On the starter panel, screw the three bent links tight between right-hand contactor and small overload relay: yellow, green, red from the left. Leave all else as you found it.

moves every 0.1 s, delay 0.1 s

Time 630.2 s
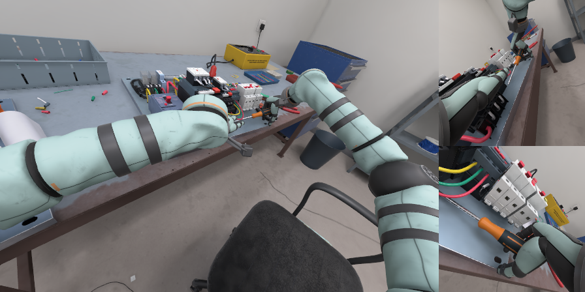C541 R567574378514599505469500595007t509512605i517544604m504518572e606546292 L526574333525594523479529407024t547413563i522379581m504373589e451550256 E472515

R501497500503500490500
R500497499
hold
hold
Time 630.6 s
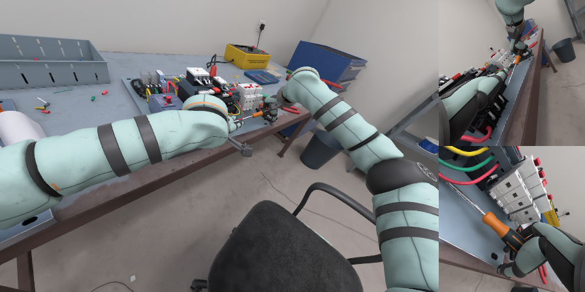C541 R569574378526596508469500595007t509512605i517544604m504518572e605546292 L526574333525594523479529407024t547413563i522379581m504373589e451550256 E472515

hold
Ri499490494m501504495
Rm501504496
Ri500489493m501505497
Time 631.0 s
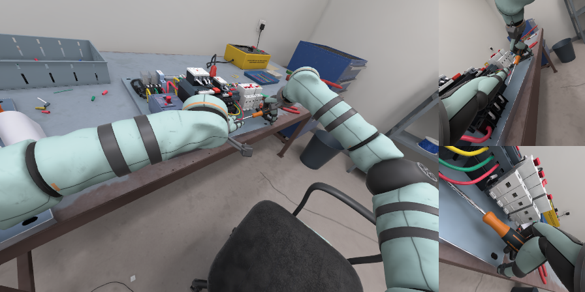C541 R569574378526596508469500595004t509513605i516537600m504521568e605546292 L526574333525594523479529407024t547413563i522379581m504373589e451550256 E472515

Ri500493493m500507498
Ri500494493m500508499
Ri499496494m500507499
Ri498497493m500505496
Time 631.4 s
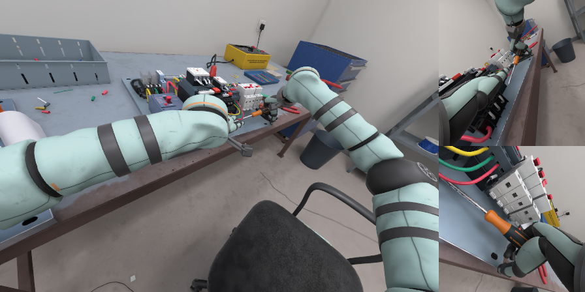C541 R569574378526596508469500595003t509513605i516529592m505529566e605546292 L526574333525594523479529407024t547413563i522379581m504373589e451550256 E472515

Ri498497493m500503492
Ri498497492
Ri500497492m500501496
Ri502497491
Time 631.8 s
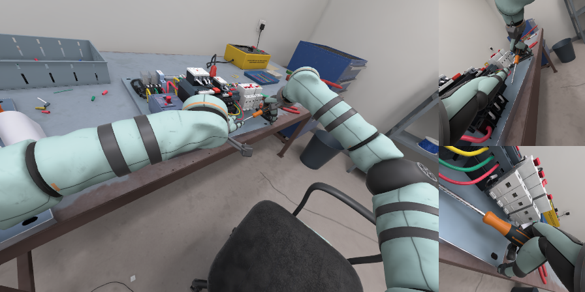C541 R569574378526596508469500595003t509513605i514526583m505530560e605546292 L526574333525594523479529407024t547413563i522379581m504373589e451550256 E472515

Ri504497492
Ri503500493m500504494
Ri500500493
Ri499501495
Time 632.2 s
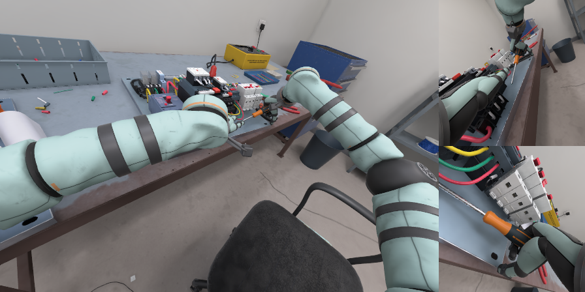C541 R569574378526596508469500595002t509513605i518525573m505531556e605546292 L526574333525594523479529407024t547413563i522379581m504373589e451550256 E472515

hold
Ri500501498
Ri500501498
Ri500501498
Ri500501498
hold
Ri500501499
Ri500501499
Ri500501499
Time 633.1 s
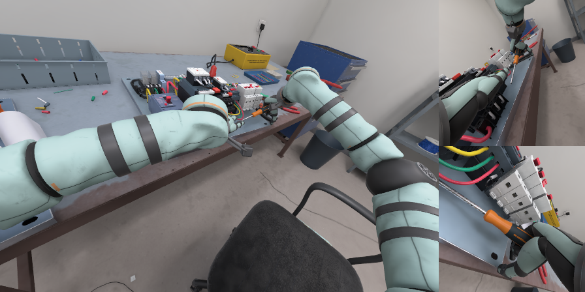C541 R569574378526596508469500595004t509513605i517528567m505531556e605546292 L526574333525594523479529407024t547413563i522379581m504373589e451550256 E472515

Ri500501495
Ri500501495
Ri500502496
R500497498
Ri500502498
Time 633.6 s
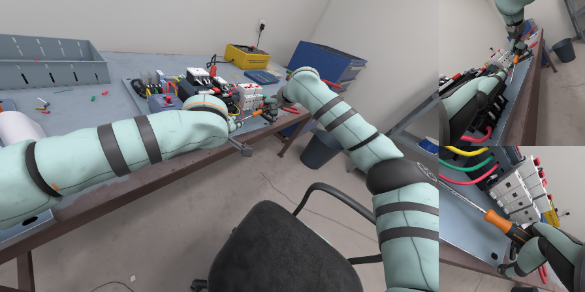C541 R569574378526596508469500595005t509513605i517529563m505532555e605545292 L526574333525594523479529407024t547413563i522379581m504373589e451550256 E472515

Ri500502498
Ri500501498m500503498
hold
R499497498m500503498
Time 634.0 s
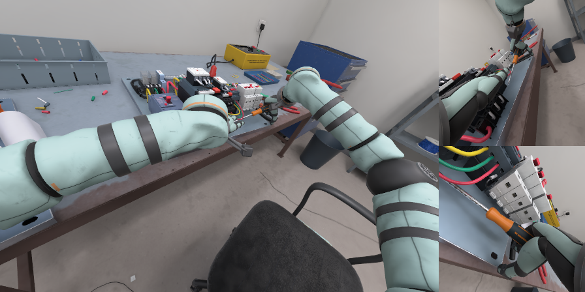C541 R569574378526596508469500595006t509513605i517530562m505532555e605545292 L526574333525594523479529407024t547413563i522379581m504373589e451550256 E472515

Ri500502493m500505496
hold
Ri500502494m499505496
Rm499506497
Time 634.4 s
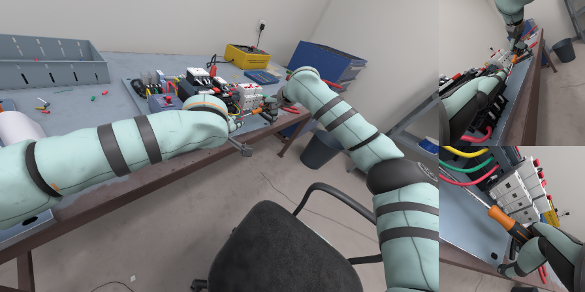C541 R569573378526596508469500595006t509513605i517531558m505533553e605545292 L526574333525594523479529407024t547413563i522379581m504373589e451550256 E472515

hold
Rm500507499
Rm501507500
hold
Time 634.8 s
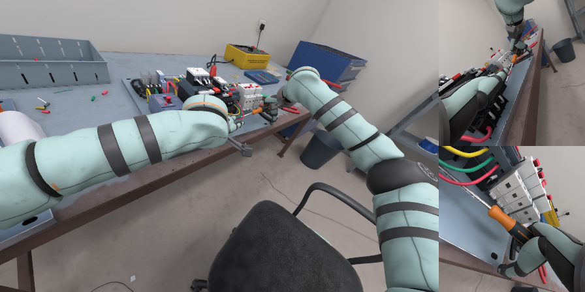C541 R569573378526596508469500595007t509513605i517531557m504533553e605545292 L526574333525594523479529407024t547413563i522379581m504373589e451550256 E472515

Rm502507499
hold
hold
Rm500506498
